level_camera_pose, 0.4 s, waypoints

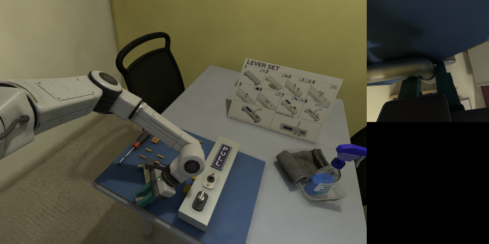R -100 635 344, -69 69 -19, 27 0 -96, 24. Base. Camera 1415, 4 65 76, 100 -6 0
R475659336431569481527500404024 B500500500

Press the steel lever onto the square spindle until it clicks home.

R478650337434574488517500402000
